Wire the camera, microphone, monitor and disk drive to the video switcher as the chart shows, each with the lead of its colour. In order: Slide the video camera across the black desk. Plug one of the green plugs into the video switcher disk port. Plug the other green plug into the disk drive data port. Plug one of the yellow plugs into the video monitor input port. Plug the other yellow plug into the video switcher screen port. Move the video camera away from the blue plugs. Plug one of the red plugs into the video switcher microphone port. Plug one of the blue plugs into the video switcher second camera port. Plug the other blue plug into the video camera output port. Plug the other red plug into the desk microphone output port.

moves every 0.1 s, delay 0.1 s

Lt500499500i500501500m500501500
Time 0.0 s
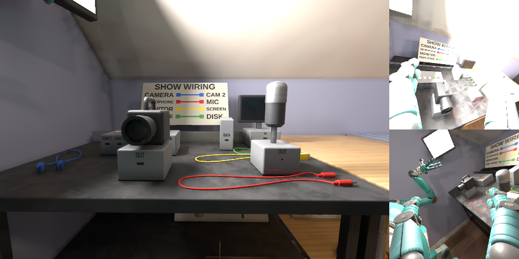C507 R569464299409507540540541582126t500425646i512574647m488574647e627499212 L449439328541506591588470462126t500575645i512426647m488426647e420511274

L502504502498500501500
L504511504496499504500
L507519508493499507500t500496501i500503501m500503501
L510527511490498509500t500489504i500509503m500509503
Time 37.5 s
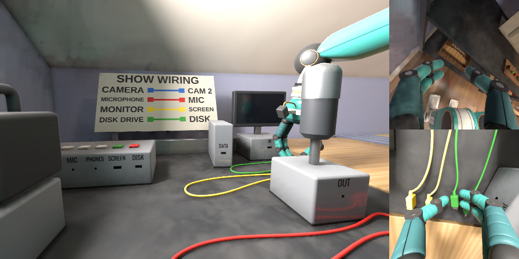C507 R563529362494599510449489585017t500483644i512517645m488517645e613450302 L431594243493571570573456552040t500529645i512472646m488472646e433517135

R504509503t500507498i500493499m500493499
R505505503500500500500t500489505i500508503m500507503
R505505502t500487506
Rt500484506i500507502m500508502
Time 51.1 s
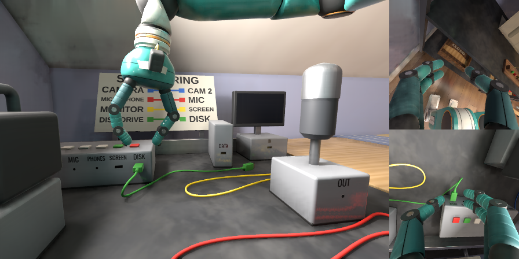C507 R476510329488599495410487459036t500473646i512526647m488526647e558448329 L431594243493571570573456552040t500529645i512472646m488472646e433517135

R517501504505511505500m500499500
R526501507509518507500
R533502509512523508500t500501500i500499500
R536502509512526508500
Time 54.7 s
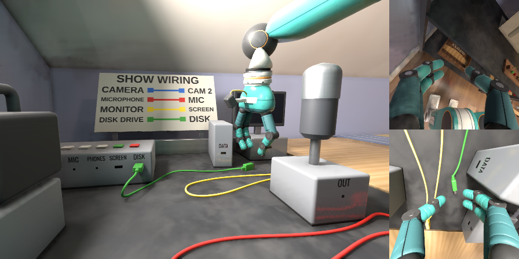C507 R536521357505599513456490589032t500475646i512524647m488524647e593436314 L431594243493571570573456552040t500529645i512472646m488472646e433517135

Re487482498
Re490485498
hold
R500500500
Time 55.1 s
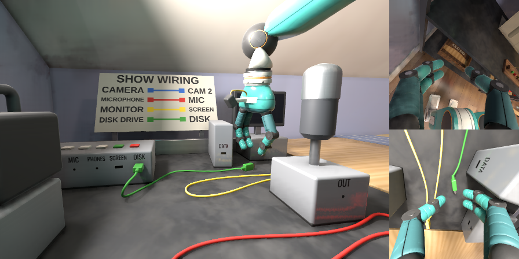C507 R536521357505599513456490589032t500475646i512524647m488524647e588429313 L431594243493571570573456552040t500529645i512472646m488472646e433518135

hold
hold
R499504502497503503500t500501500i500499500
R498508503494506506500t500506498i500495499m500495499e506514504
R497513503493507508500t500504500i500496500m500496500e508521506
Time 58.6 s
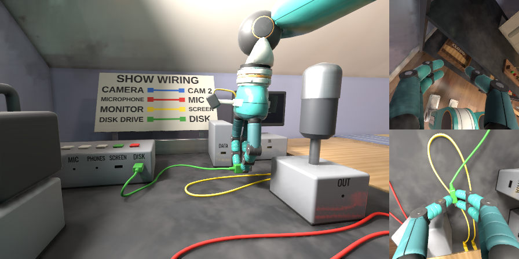C507 R523524333495600505502496600004t500489645i512510646m488511646e592435314 L431594243493571570573456552040t500529645i512472646m488472646e433517135

R480507464499516501500
R482508468499514501500
R487510478499510501500
R493511488500506500500
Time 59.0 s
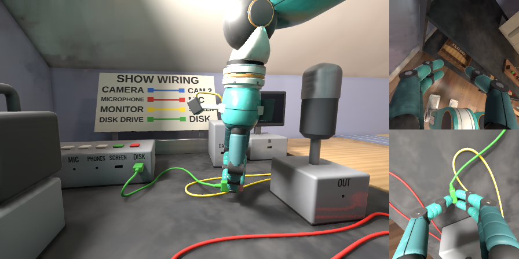C507 R515527318496600505524496597004t500489645i512510646m488511646e582433318 L431594243493571570573456552040t500529645i512472646m488472646e433517135

R497510495500503500500
R499507498t500512494i500491496m500489495
R500504500t500504499i500497499m500496499
Rt500499500i500501500m500501500
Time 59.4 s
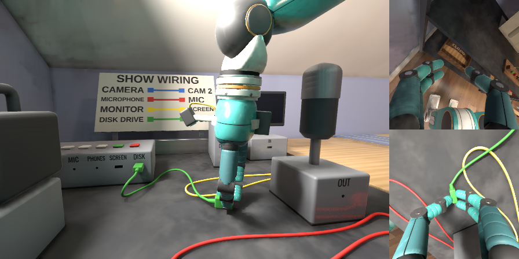C507 R513531315496600506530496595004t500489645i512510646m488511646e578434320 L431594243493571570573456552040t500529645i512472646m488472646e433517135

Rt500498500i500502500m500502500
Rt500497500i500503500m500504500
Rt500496500i500504500m500504500
Rt500494500i500506500m500506500
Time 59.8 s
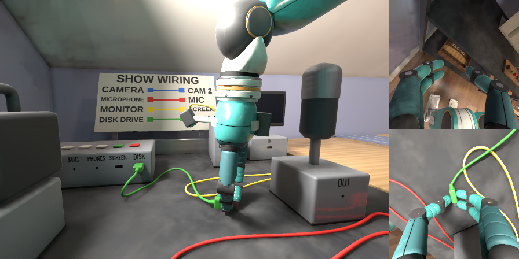C507 R513531315496600505530496595009t500486645i512512646m488513646e578434320 L431594243493571570573456552040t500529645i512472646m488472646e433517135

hold
Ri500504500
hold
R500499500
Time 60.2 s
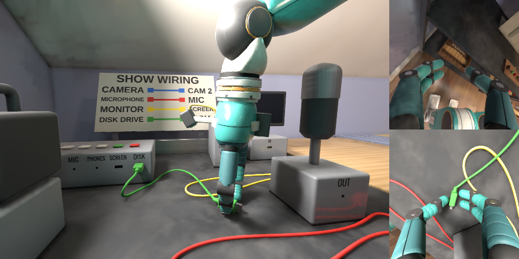C507 R513531315496600505530496595020t500481645i512518646m488518646e578434320 L431594243493571570573456552040t500529645i512472646m488472646e433517135

R500491500
R499483500499500498500t500498500i500502500m500502500
R499480501497500495500
R498482501495500493500e489488498
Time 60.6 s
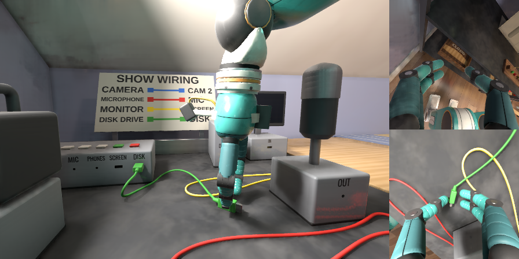C507 R513528315497600505530496595022t500480645i512519646m488519646e579433319 L431594243493571570573456552040t500529645i512472646m488472646e433517135

R498487501495500493500
R498492500497500495500
R499496500
hold
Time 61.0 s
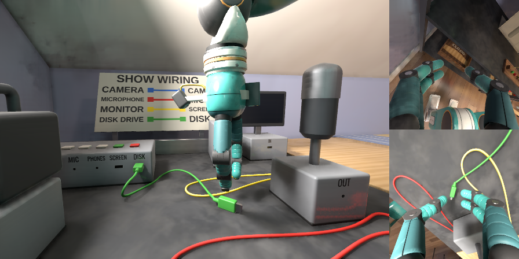C507 R512522315506600499530499595025t500478645i512520646m488521646e575429319 L431594243493571570573456552040t500529645i512472646m488472646e433517135

hold
R501502501495503502500t500502500i500498500m500498500
R502504503489507505500t500505499i500496499m500496499
R503506504486509508500t500502500i500498500m500497500
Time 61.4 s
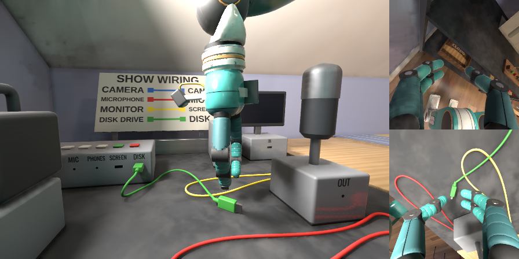C507 R512522316506600496531502595025t500479645i512520646m488521646e576430319 L431594243493571570573456552040t500529645i512472646m488472646e433517135

R503507505484510510500t500504500i500496500m500496500
R503507504484511510500t500503501i500497501m500497501
R503508504484511511500i500496501m500496501
R503510504486510511500t500504500i500496500m500495500
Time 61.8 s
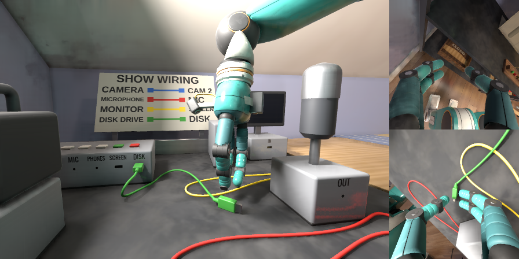C507 R513524317491596474543528586016t500483645i512516646m488516646e585437319 L431594243493571570573456552040t500529645i512472646m488472646e433517135

R503512504488509509500t500505500i500495500m500494500
R502511502493506506500t500507498i500494498m500494498
R501509500t500516492i500487494m500487494
R500505500t500504499i500497499m500496499
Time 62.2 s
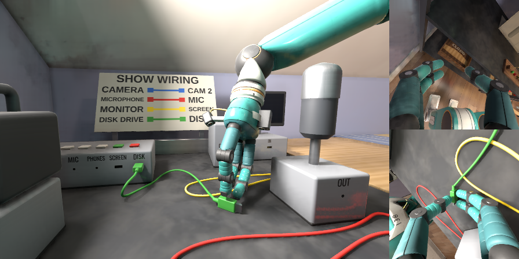C507 R513529317474588460548547574005t500488645i512511646m488511647e591444318 L431594243493571570573456552040t500529645i512472646m488472646e433517135

Rt500508497i500493498m500493498
R500501500t500496503i500504502m500503502
Rt500493503i500504502m500505502
Rt500492504
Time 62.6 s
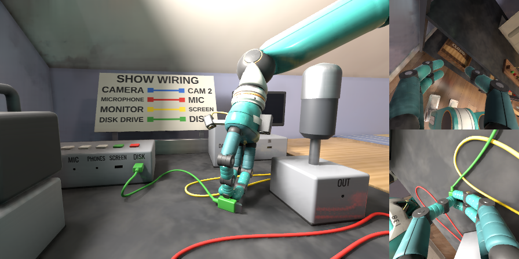C507 R513530317474588460548548573000t500495642i512505644m488505645e592445318 L431594243493571570573456552040t500529645i512472646m488472646e433517135

Rt500492504
Rt500496502
Rt500496501i500502500m500501500
R499502498m500501500
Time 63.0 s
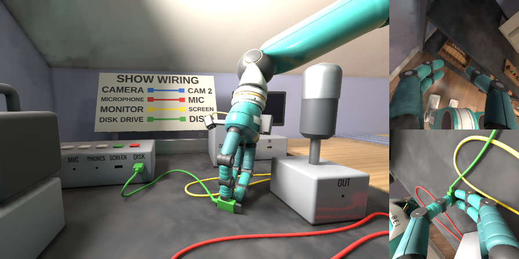C507 R513530317474588460548548573005t500488646i512510646m488510646e592445318 L431594243493571570573456552040t500529645i512472646m488472646e433517135

R498503497499500500500t500496500i500503500m500503500
R498502496500500499500
R498502497503500498500t500497500i500503500m500503500
R497502496506500497500e492491501
